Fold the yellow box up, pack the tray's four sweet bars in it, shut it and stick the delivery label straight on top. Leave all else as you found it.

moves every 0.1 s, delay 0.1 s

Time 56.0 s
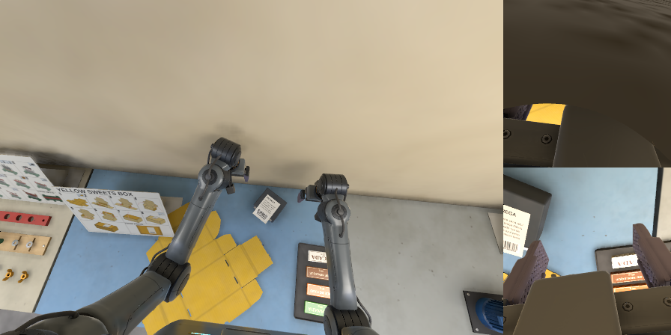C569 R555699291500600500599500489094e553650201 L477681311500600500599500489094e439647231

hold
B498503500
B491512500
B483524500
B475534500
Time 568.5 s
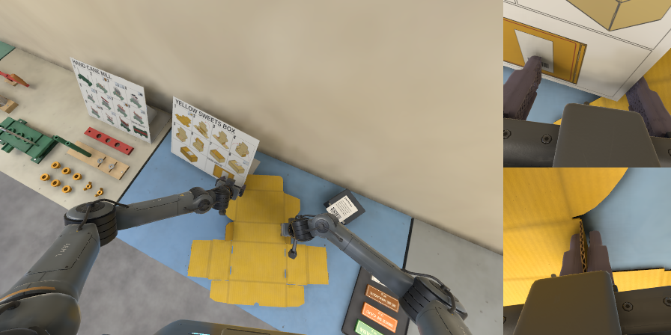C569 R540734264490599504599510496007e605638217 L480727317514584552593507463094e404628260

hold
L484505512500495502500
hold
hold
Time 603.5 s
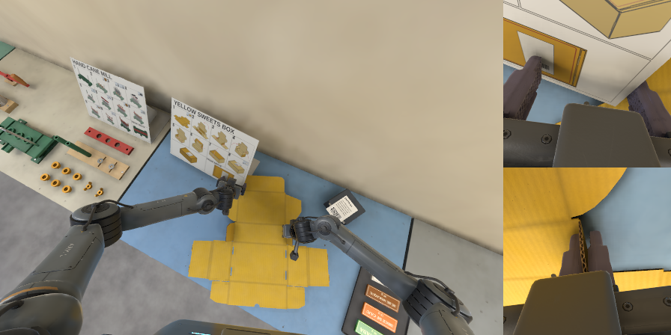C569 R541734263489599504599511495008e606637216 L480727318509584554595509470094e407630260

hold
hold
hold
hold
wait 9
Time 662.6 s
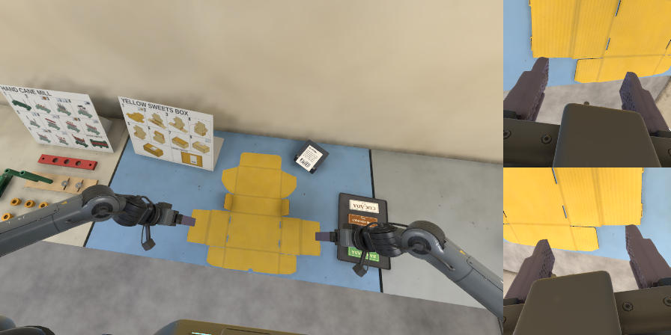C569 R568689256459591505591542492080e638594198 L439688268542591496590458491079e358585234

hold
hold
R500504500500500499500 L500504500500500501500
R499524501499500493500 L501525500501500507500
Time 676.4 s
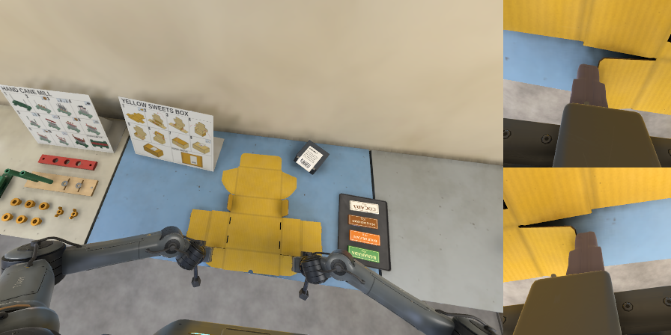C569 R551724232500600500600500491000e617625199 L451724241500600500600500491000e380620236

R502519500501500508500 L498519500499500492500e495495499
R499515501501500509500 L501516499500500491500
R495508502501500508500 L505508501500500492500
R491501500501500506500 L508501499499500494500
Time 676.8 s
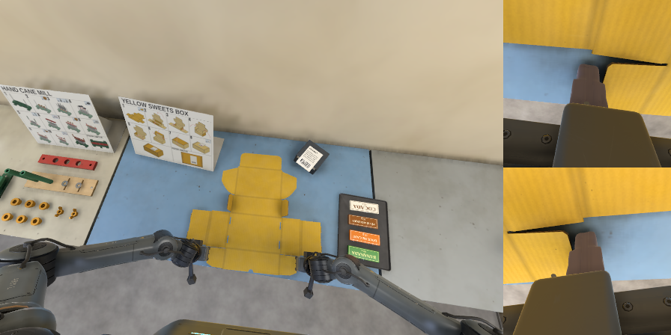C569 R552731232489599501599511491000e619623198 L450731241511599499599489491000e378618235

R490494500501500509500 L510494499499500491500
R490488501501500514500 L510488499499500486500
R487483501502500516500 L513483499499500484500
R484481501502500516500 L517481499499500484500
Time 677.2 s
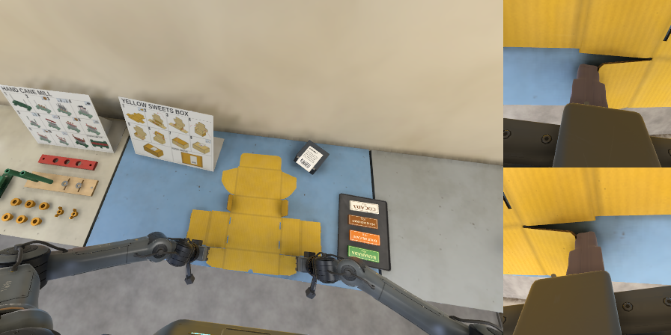C569 R549730232478598502597522491000e622620196 L453730241522598498597478491000e375616234

R480481501501500512500 L521481498499500487500
R476483502500500508500 L525482498499500492500
R476487502 L524486497
R476490503 L524490497
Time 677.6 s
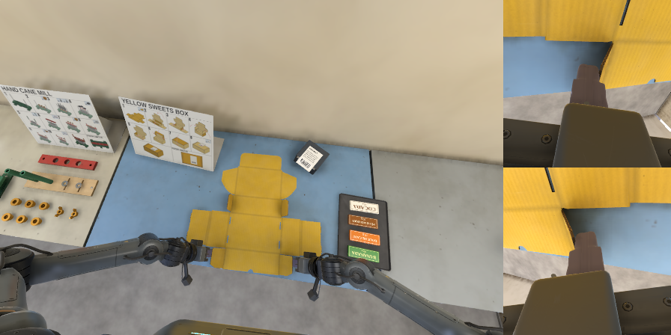C569 R543722233460591504591540492000e624617195 L459722240540591496591459492000e371612232

R476495503e491511506 L524495498
R475499503e489512506 L525499498e513512507
R476503502 L524503498
R478507502 L522507498
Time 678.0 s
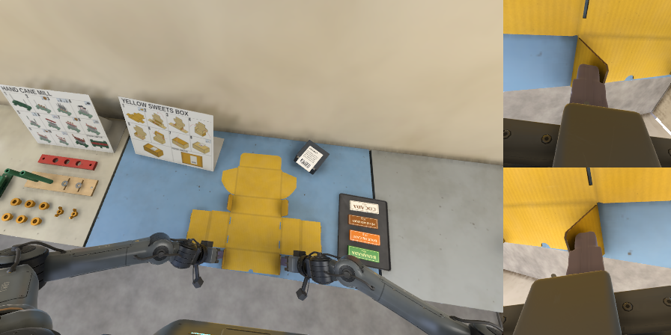C569 R531719234458591504590542491000e620622197 L472719239542591496590458492000e376617234

R481511502 L519511497
R484513502 L517513498
R487514501 L513514499
R490513501 L510513499
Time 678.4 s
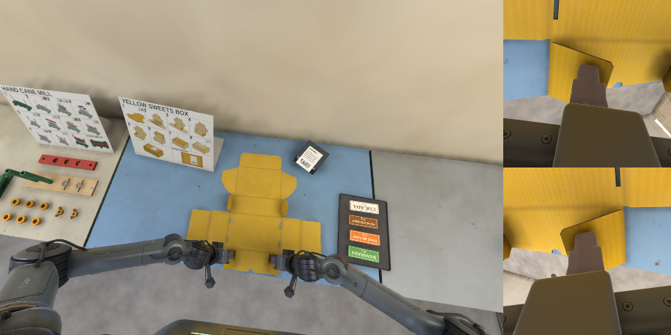C569 R522723235458591504590542491000e613628198 L480723238542591496590458492000e383624235

R493511500 L506511499
R496509500 L504509499
R498505500 L502505500
R500500500 L500500500
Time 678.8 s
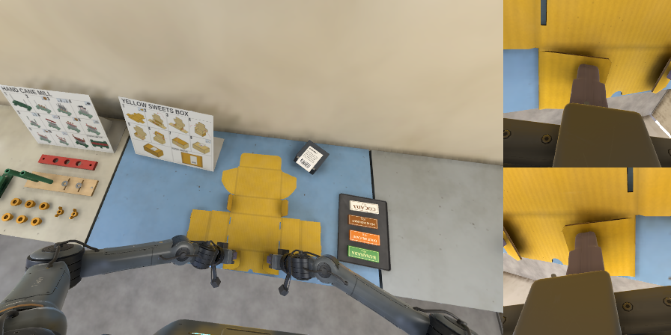C569 R519728235458591504590542491000e609632199 L483728238542591496590458492000e387627235

R505490499 L494490500
R512481499 L488482501
R519480498 L481480502
R525483498 L476482503e478479502
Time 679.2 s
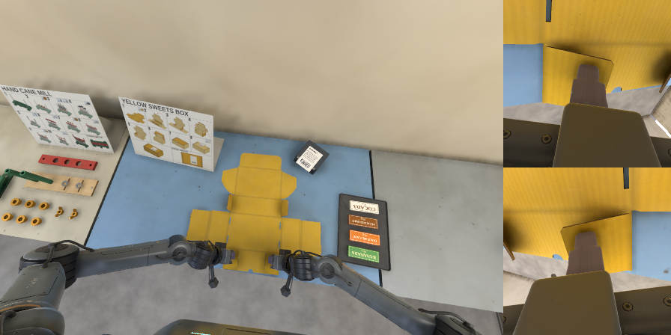C569 R521724235458591504590542491000e612629198 L481724238542591496590458492000e384625235

R528488497 L472488503
R527494497 L473494503
R516498498 L484498501
hold
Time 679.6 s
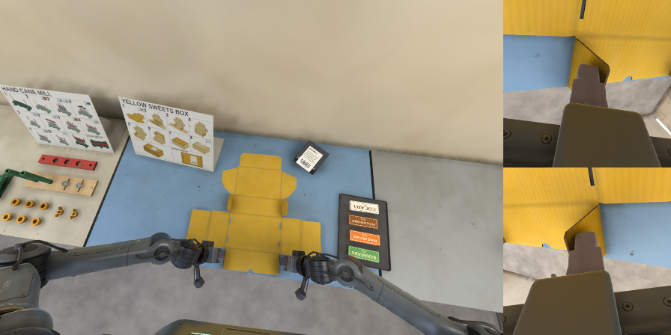C569 R533719233458591504590542491000e621621196 L470719239542591496590458492000e375616234

R500500501
L500500500
hold
R500500500
hold
L499500500
hold
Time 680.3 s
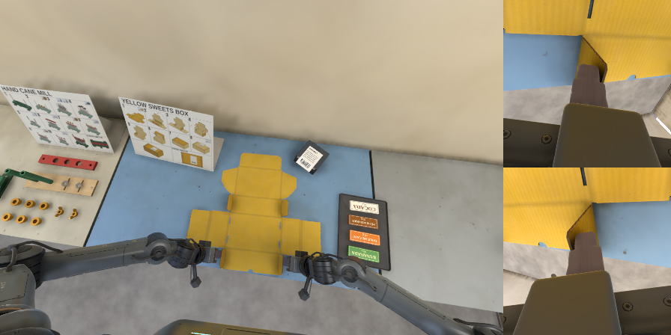C569 R534718233458591504590542491000e622620196 L468719239542591496590458492000e374615234

hold
hold
R508491496508502498536 L493479504
R514483493516504495500e518477478 L487460508501502500540
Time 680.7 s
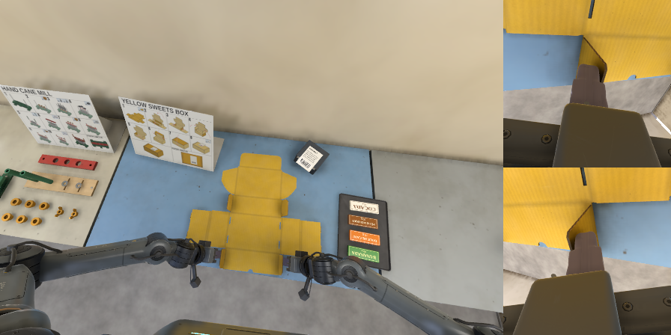C569 R534718233458591504590542491000e622620196 L468719239542591496590458492000e374615234

R510485489518504494500 L490470508504510503540
R503491491518505494500 L498488508508519507540
R500496490518505493500 L503496509511524509540
R497499490518505493500 L503499510511525509540
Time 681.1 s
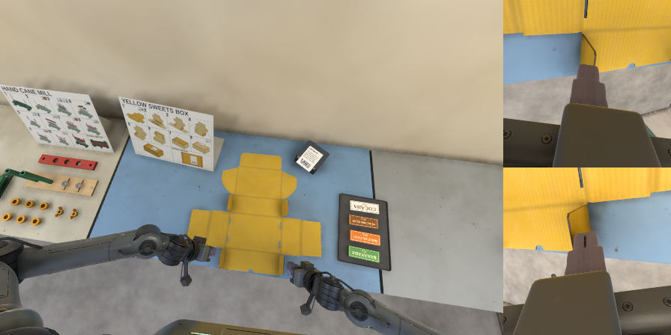C569 R538713230466590528593537496008e626613186 L464707243537593496590464476003e370608237

R496500489519505493500 L503499512511524509540e516508520
R496500488519506493500 L504498513511524509531
R495499487519506493500 L505497513510524509500
R495499487519505493500 L505497513510524509500
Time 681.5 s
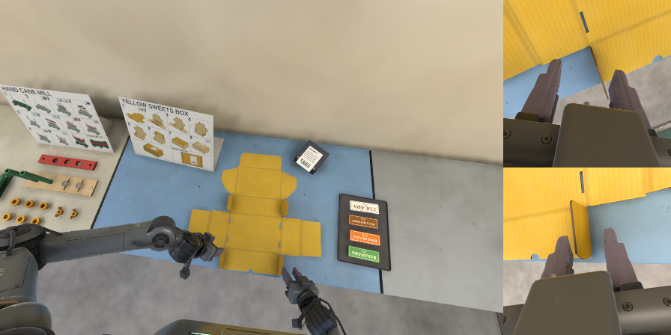C569 R536712226477581554596529497036e617620173 L466706248523597501577483439061e376612245

R495499487518505493500 L505497514511524509500
R496498488518505493500 L506498514511524509500
R496498490518505493500 L505498514511524509500
R496500493518505493500 L506497515511524509500e520503518
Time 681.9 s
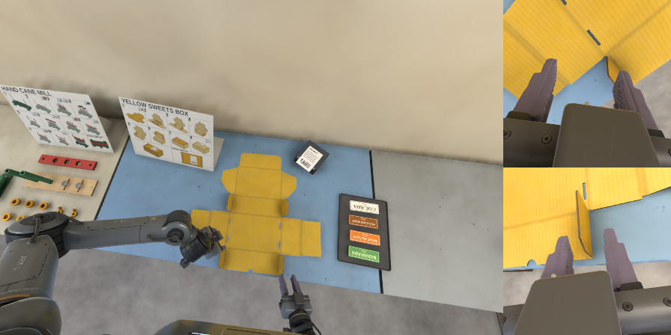C569 R534712221488567573598521497036e603626162 L468705253513599509554501416063e385615252

R493507494518505494500e448511478 L506497515511523509500e520501519
R492514494518505494500e436510477 L506497515510523509500
R492519496516505494500e431511487 L505497512509522508500
R494520502515505494500e427512500 L505497512509520507500
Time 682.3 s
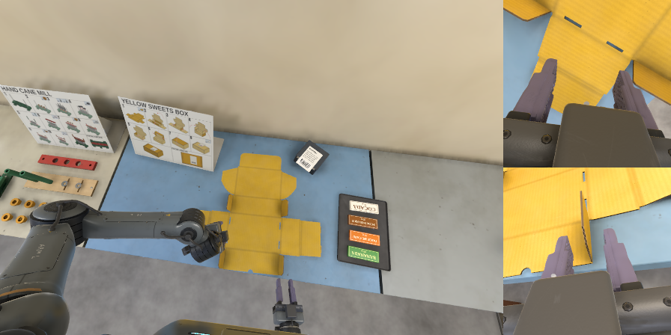C569 R532715217500542591599512494036e581631153 L471703260505597524514523404063e393616260

R495516503510503496500e441509507 L504498510507514506500
R496508499504501499500e472504505 L501499504503507503500
Re494501502
hold
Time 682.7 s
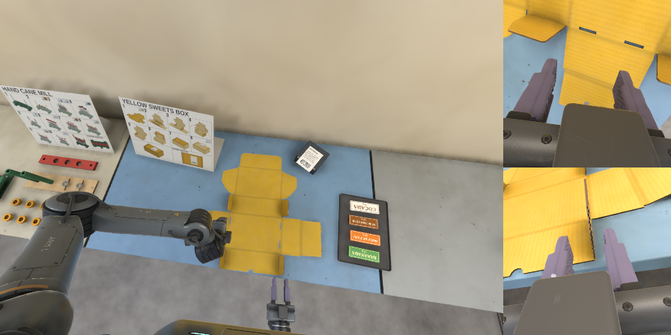C569 R529721218507527596599508491036e557635154 L472703264503595532491532406063e397615264

hold
R502503511500500501500
R503506522500500503500e504503504
R504507527500500504500 L501500501
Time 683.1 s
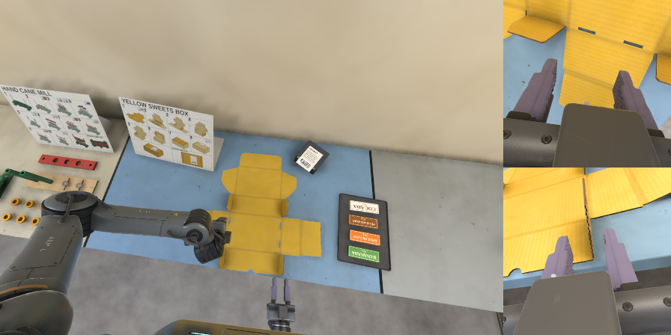C569 R530722219506527596599508491036e558635155 L472703264503595532491532406063e396615264

R503507523500500504464
R502505514
R500502504500500501500
hold
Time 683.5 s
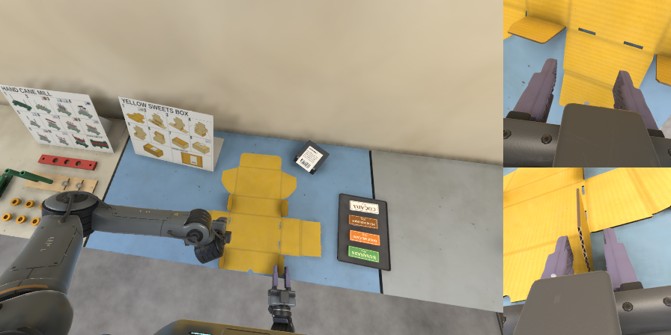C569 R531724229505527596599513491033e559637158 L472703264503595532491532406063e396615264

R501500499
hold
hold
R500499501497500500500
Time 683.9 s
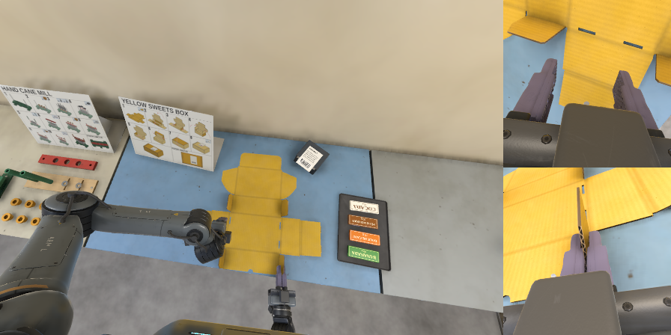C569 R531725229505527596599514491006e559637158 L472703264503595532491532406063e396615264

R500497502493500500500
R501496504487500501500
R501495505483500501500
R501494507479499501500
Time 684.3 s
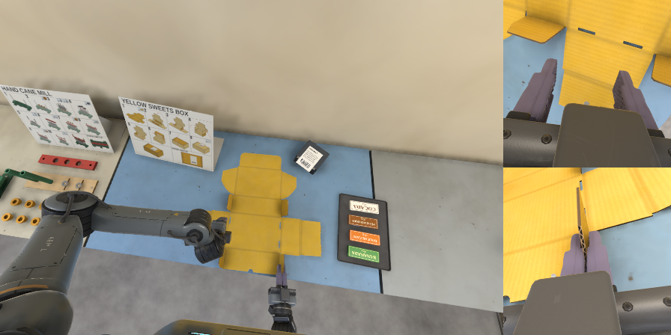C569 R531723230506538593599513489006e568635155 L472703264503595532491532406063e396615264

R499494508476499502500
R500495510474499502500
R500495511473499502500
R500496512472499502500e515502511
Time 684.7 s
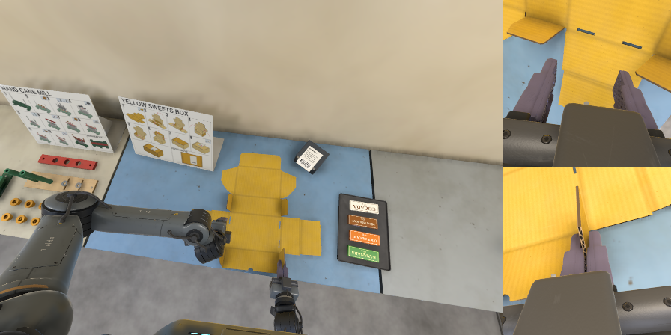C569 R531721233504566575598510486007e582631154 L472703264503595532491532406063e396615264

R501498512472499502500e509507516
R501499512473499502500e503510518
R501500512473500502500e495512519
R501502513473500502500e484513516
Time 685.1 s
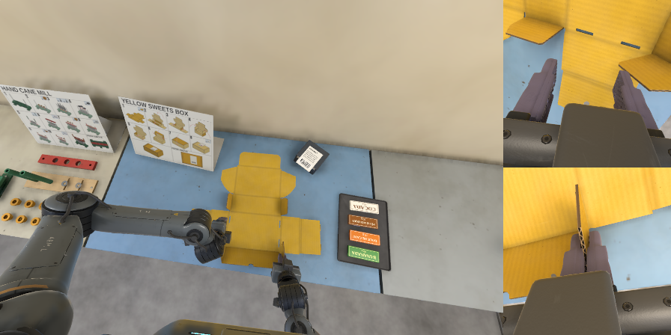C569 R531719238501591542599507484007e586633159 L472702264503595532491532406063e396615264

R501503513474500502500e466515510
R502505512476500502500
R502507510477501502500
R502508509479501502500
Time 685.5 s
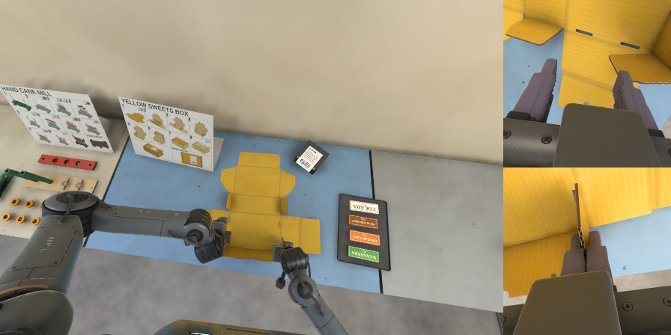C569 R532718244498600505599503484006e573639164 L472703264503595532491532406063e396615264

R501509507482501501500
R501509505487501501500
R501508503491500500500
R500508501496501500500
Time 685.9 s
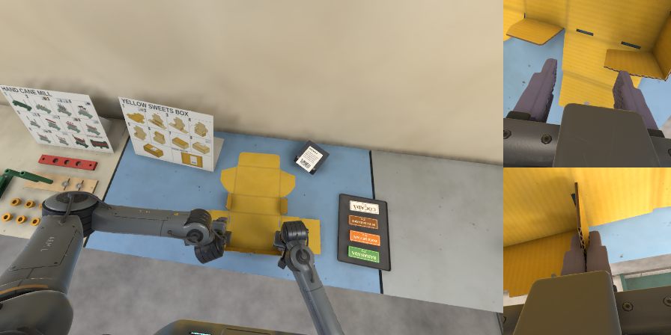C569 R532719247495597477599501483006e557644175 L472703264503595532491532406063e397615264

hold
hold
hold
R501508500495500500500 L498507502500499500500
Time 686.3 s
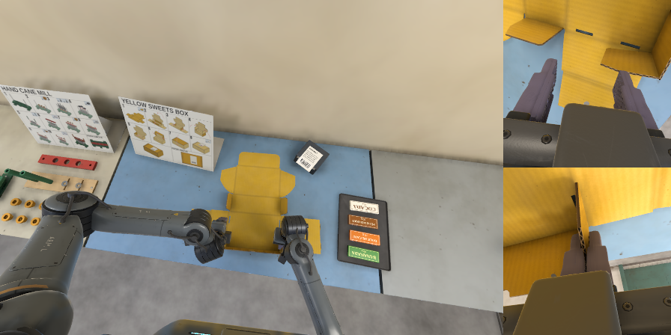C569 R532719248495596472598501482006e556645178 L472703264503595532491532406063e396615264

R501509502490500500500 L496514504500498500500
R499508501493500500500 L497514504
R500507499 L500511500
L501508498
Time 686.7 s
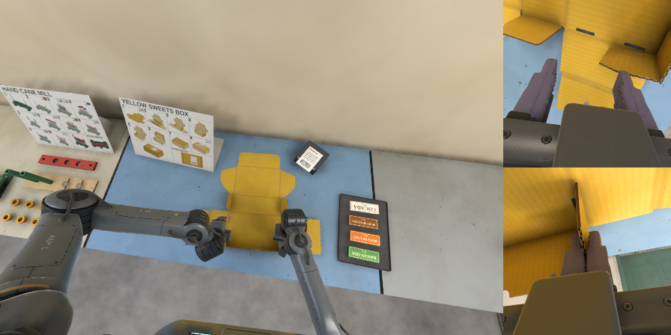C569 R532720249494593463599499483006e553646184 L471707266502595532493532406063e397614265

R500507498500501499530 L500504499
L500501499
L500501499
hold
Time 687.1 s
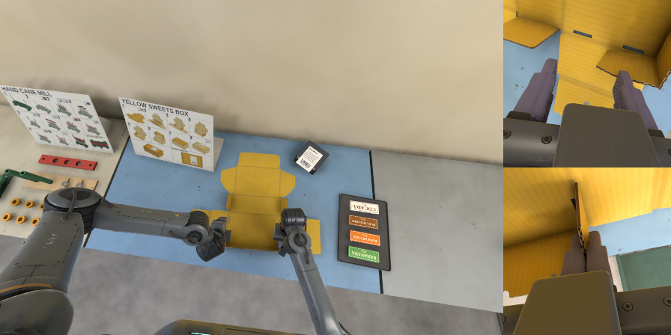C569 R532720249494592462598499483006e553646184 L471709266502595532493532406063e397614266

hold
hold
hold
hold
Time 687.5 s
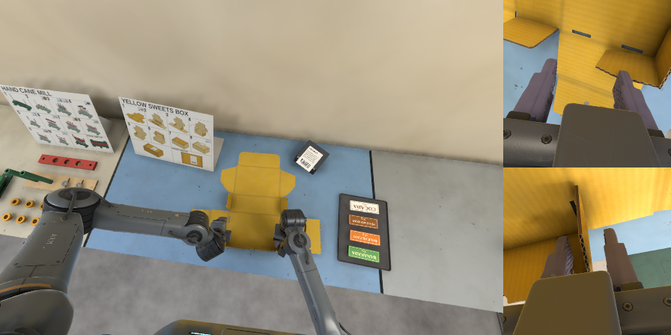C569 R532722248495593463598499483036e553646184 L471709265503595532493532406063e397614266

R501481510507497501512
R502464523513494502500
R503472536511494501500
R503488547506496501500
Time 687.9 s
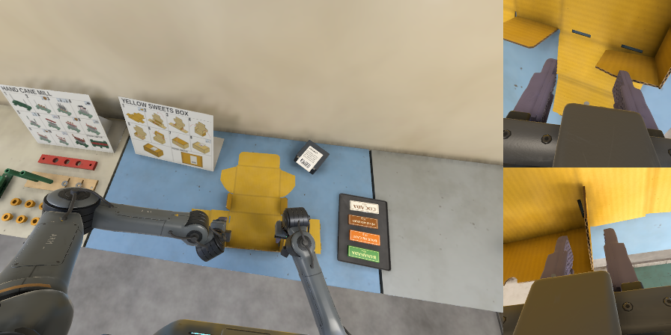C569 R533712255495596474599502488037e555646182 L471709265503595532493532405063e397614266

R503497553504498501500
R504500553
R504501552502499500500
R504501552
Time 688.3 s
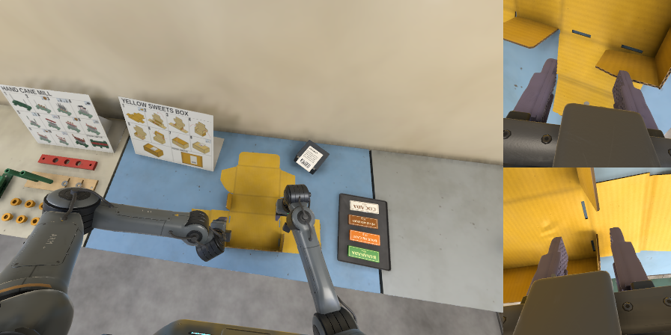C569 R534711278495597478600503491048e553647199 L471709265503595532493532405063e397614266

R503506548499499500500
R503511540494499501500
R501519520488499501500
R499527501483499501500
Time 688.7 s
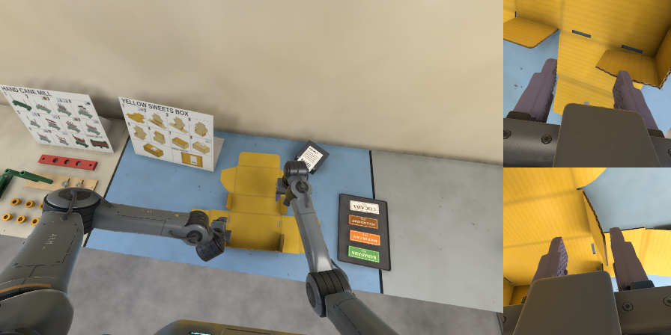C569 R536715297494596472600504493048e550644221 L471709265503595532493532405063e397614266

R498527492483499501500
R499518494488500501500
R499511495492500501500
R500510495493500501500
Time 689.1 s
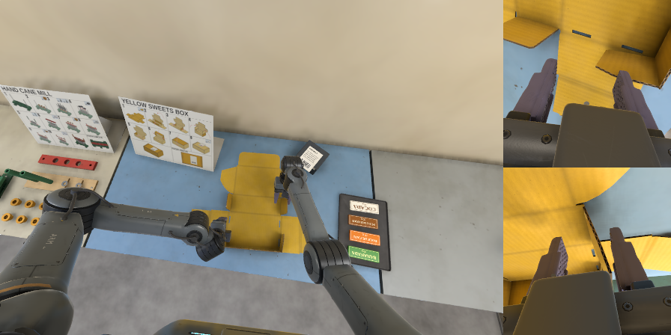C569 R535724295493587452600504493048e548636240 L471709265503595532493532406063e397614266

R501511498493500500500
R500509498494500500500
R499503498
hold
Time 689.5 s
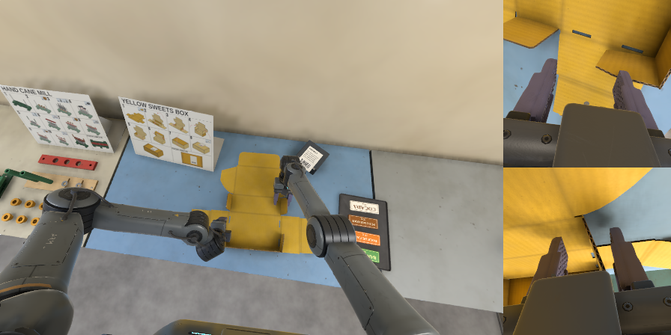C569 R535728294493582444600503492048e548626255 L471709265503595532493532406063e397614266

R499501497499499500500
R500500500
hold
hold
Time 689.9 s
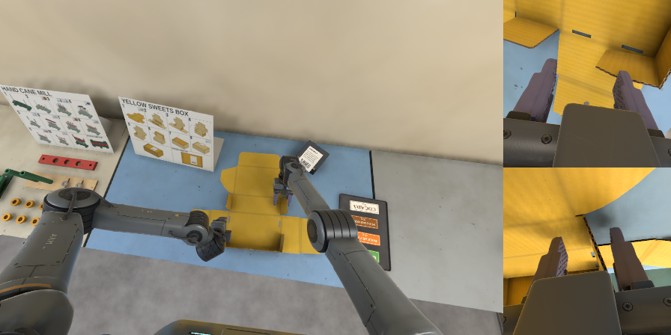C569 R535728293493582443600503493048e548623257 L471709265503595532493532405063e397614266

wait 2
R500500500500500500460
R500500500500500500460
R500500500500500500460
hold
R500500500500500500466
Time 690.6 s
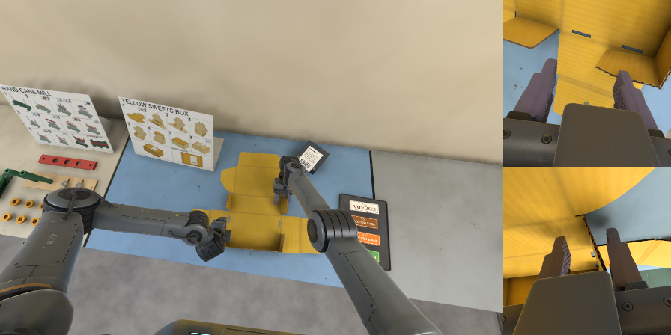C569 R535728293493582443600503493041e549623258 L471709265503595532493532405063e397614266

hold
hold
hold
R500501500502501500500
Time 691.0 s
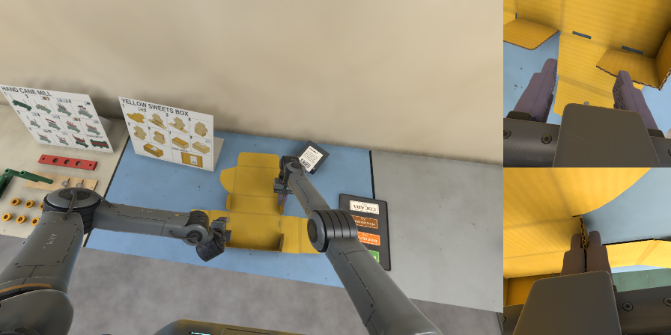C569 R535728293493582443600504493006e549623258 L471709265503595532493532405063e397614266

R500501500505501501500
R500498497509500501500
R500496496514500501500
R500496495517500501500
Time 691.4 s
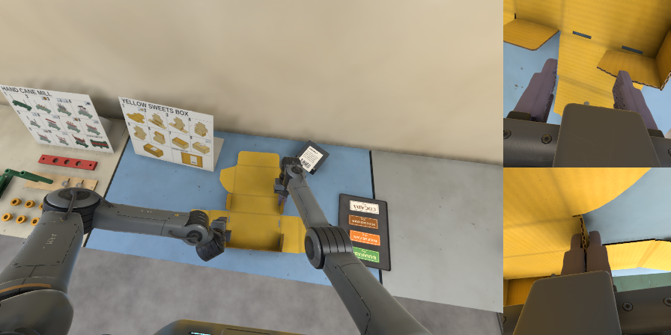C569 R535727293492585448600505493006e548633245 L471709266503595532493532406063e397614266

R500495494520500502500
R500494493524499503500
R500494492527498502500
R500494491528498502500
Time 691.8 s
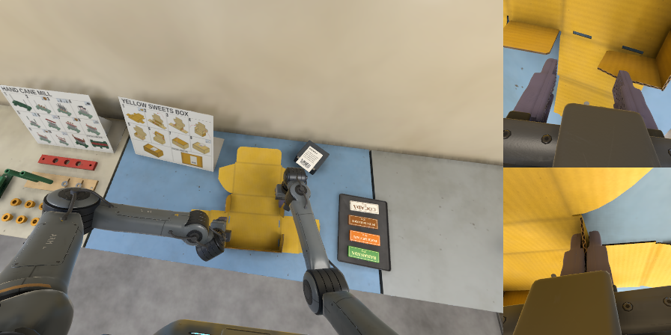C569 R535724291490596475599510496006e548644219 L471709266503595532493532406063e397614266

R500495489528498502500
R500495488528497502500e505499437
R500497488528496501500e508495441
R500498488528496501500e507491445
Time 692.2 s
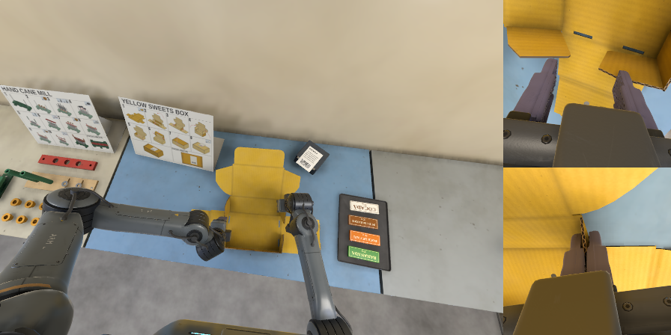C569 R535720287487598515599512504006e549647191 L471709266502595532493532406062e397614266

R499499487526498500500
R499500487524499499500
R499501487523499498500
R499502488522499498500
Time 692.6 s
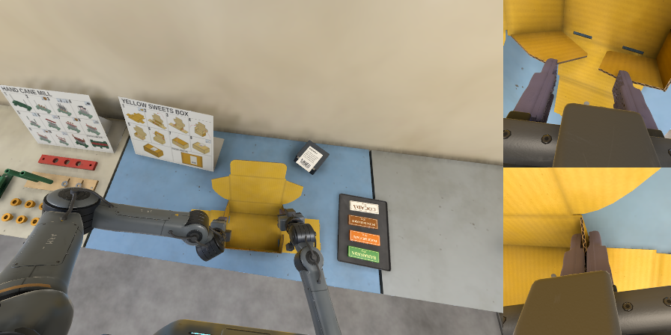C569 R534719283486584552599509512006e553642169 L471709266503595532493532406062e397614266

R500503488520499498500
R500504489518500498500
R500504492513500498500
R500504494508500499500
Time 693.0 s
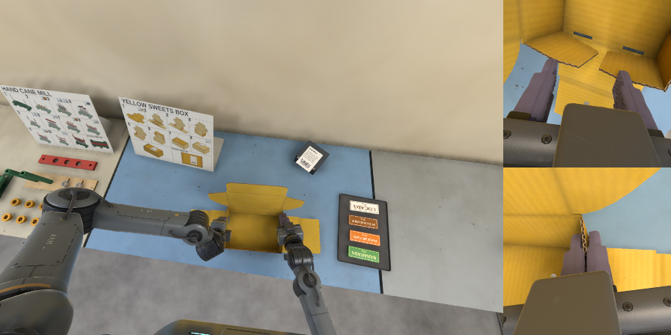C569 R534718278487563577599502515006e556638160 L471709266503595532493532406062e397614266

hold
R501503497500500500500
hold
hold
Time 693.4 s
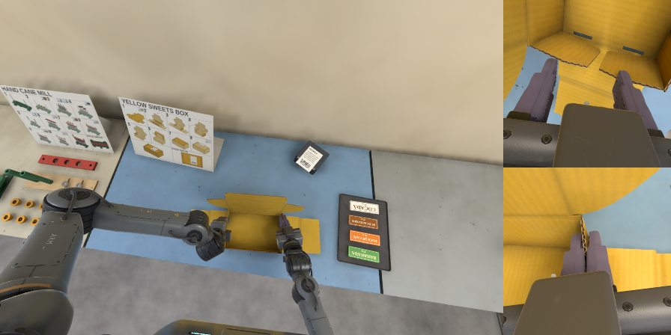C569 R534719277488557581599500515006e556637158 L471709266503595532493532406063e397614266

R500503497501500499500 L501505499493500500500
R500504496502500499500 L500508500486500501500
L499509500483500502500
L499508499484500502500
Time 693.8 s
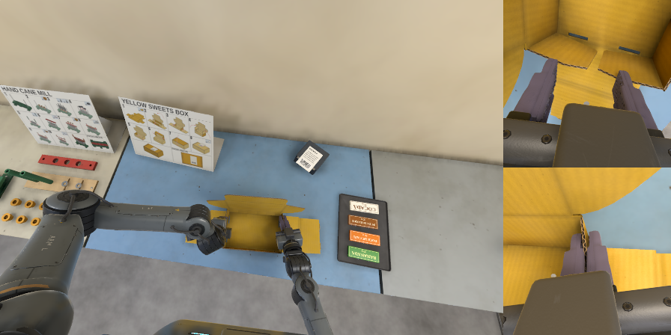C569 R534719277488555583599500515006e556637158 L472710266502598522492522403062e397615265

L499507498487499502500
R501503498499500500530 L499506498490499501500
hold
hold
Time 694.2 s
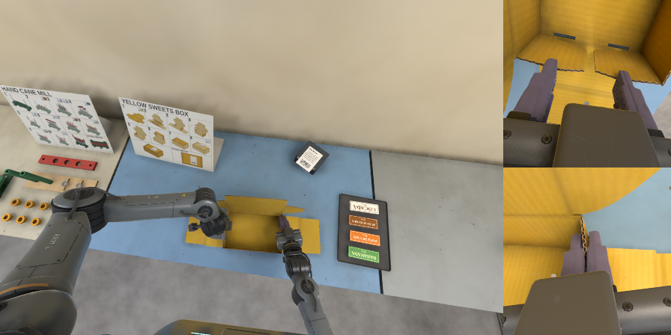C569 R534719277488555583599500515006e556637158 L471712266500600501493501400063e401616266

L500503498500500500500
hold
hold
R500501499
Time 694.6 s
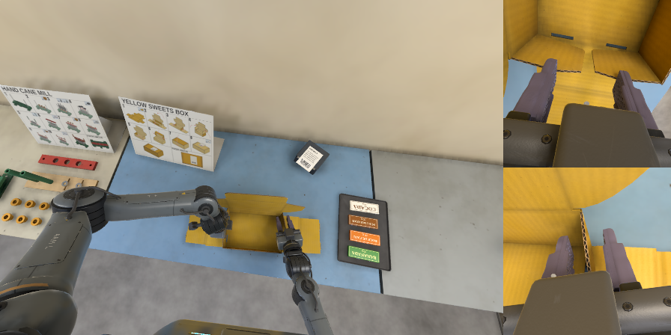C569 R534719277488555582599500515036e556637158 L472712266501600500493500400063e401616267

hold
hold
R496485483495501500500
R494470467488503500464
R503471467483505500500
